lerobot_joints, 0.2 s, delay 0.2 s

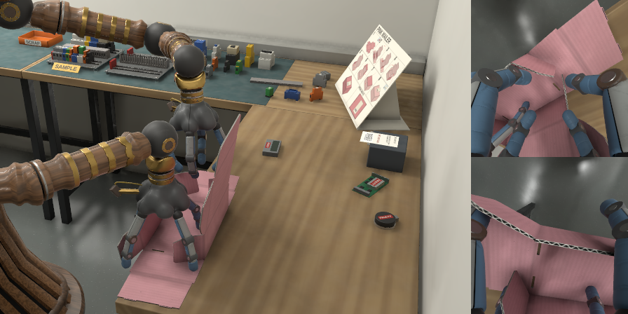R joints 35 72 -89 92 71 -92 -4, 720 -134 867, 1 -1 -100, 50 86 0, 195, tips 0 -110 179, 110 0 179, 1 112 178, -110 -1 179. L joints 36 74 -81 100 72 -92 -19, 724 89 964, 12 -11 -99, -16 98 -13, 74, tips 0 47 179, 53 1 180, 0 -47 179, -46 0 179. Torso joints 314. Base. Camera 1182 -1114 1707, -25 84 -49, 96 30 2
{"right_j1.pos": 35.3, "right_j2.pos": 72.0, "right_j3.pos": -89.0, "right_j4.pos": 92.0, "right_j5.pos": 71.1, "right_j6.pos": -91.5, "right_j7.pos": -3.6, "right_grip.pos": 100, "right_thumb_x.pos": 0.0, "right_thumb_y.pos": -109.8, "right_thumb_z.pos": 178.8, "right_index_x.pos": 110.4, "right_index_y.pos": 0.0, "right_index_z.pos": 179.0, "right_middle_x.pos": 1.5, "right_middle_y.pos": 111.6, "right_middle_z.pos": 178.0, "right_ring_x.pos": -110.2, "right_ring_y.pos": -0.8, "right_ring_z.pos": 178.6, "left_j1.pos": 35.5, "left_j2.pos": 74.4, "left_j3.pos": -81.3, "left_j4.pos": 99.6, "left_j5.pos": 72.5, "left_j6.pos": -92.0, "left_j7.pos": -19.0, "left_grip.pos": 38, "left_thumb_x.pos": 0.0, "left_thumb_y.pos": 47.3, "left_thumb_z.pos": 179.1, "left_index_x.pos": 52.6, "left_index_y.pos": 1.0, "left_index_z.pos": 180.3, "left_middle_x.pos": 0.0, "left_middle_y.pos": -46.6, "left_middle_z.pos": 179.0, "left_ring_x.pos": -46.5, "left_ring_y.pos": -0.3, "left_ring_z.pos": 179.2, "t1.pos": 313.7, "forward.pos": 0.0, "left.pos": 0.0, "turn_left.pos": 0.0}

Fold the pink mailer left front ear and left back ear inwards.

{"right_j1.pos": 33.4, "right_j2.pos": 72.4, "right_j3.pos": -89.9, "right_j4.pos": 89.7, "right_j5.pos": 71.9, "right_j6.pos": -93.1, "right_j7.pos": -4.4, "right_grip.pos": 96, "right_thumb_x.pos": 0.0, "right_thumb_y.pos": -109.5, "right_thumb_z.pos": 178.6, "right_index_x.pos": 109.3, "right_index_y.pos": 0.1, "right_index_z.pos": 178.9, "right_middle_x.pos": 3.4, "right_middle_y.pos": 101.5, "right_middle_z.pos": 181.4, "right_ring_x.pos": -106.1, "right_ring_y.pos": 1.2, "right_ring_z.pos": 179.7, "left_j1.pos": 37.8, "left_j2.pos": 75.0, "left_j3.pos": -80.9, "left_j4.pos": 102.1, "left_j5.pos": 71.5, "left_j6.pos": -95.5, "left_j7.pos": -2.3, "left_grip.pos": 43, "left_thumb_x.pos": 0.0, "left_thumb_y.pos": 52.0, "left_thumb_z.pos": 179.1, "left_index_x.pos": 51.6, "left_index_y.pos": 0.0, "left_index_z.pos": 179.1, "left_middle_x.pos": 0.0, "left_middle_y.pos": -52.6, "left_middle_z.pos": 179.0, "left_ring_x.pos": -52.6, "left_ring_y.pos": -0.3, "left_ring_z.pos": 179.2, "t1.pos": 312.5, "forward.pos": 0.1, "left.pos": -0.2, "turn_left.pos": 0.0}
